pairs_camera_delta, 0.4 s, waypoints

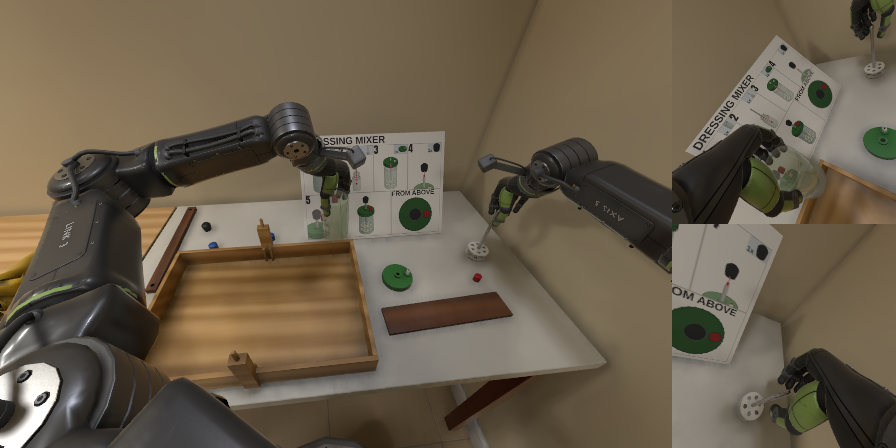R 396 -20 607, 1 76 65, 36 -61 70, 30, tips 15 24 124, 21 69 125, 4 70 125, -12 70 122, -28 72 109. L -3 -49 565, 0 75 66, -49 58 -66, 58, tips 15 -12 124, 21 -85 125, 4 -85 125, -12 -78 122, -28 -80 109. Base. Head 28 41. Camera 525, 0 -75 -66

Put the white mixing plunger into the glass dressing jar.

R: position x=+0 y=+0 z=+0 grip=-1 index index_x=+0 index_y=+0 index_z=+0 middle middle_x=+0 middle_y=+0 middle_z=+0 ring ring_x=+0 ring_y=+0 ring_z=+0 little little_x=+0 little_y=+0 little_z=+0 | L: position x=+136 y=+38 z=-27 rotation rx=-0.6 ry=+15.6 rz=+13.2 grip=-15 thumb thumb_x=+2 thumb_y=-33 thumb_z=-8 index index_x=-1 index_y=+21 index_z=-3 middle middle_x=+1 middle_y=+14 middle_z=-2 ring ring_x=+0 ring_y=+0 ring_z=+0 little little_x=+0 little_y=+0 little_z=+0 | base forward=+0 left=+0 turn_left=+0.0 | head pan=-0.2 tilt=+0.0
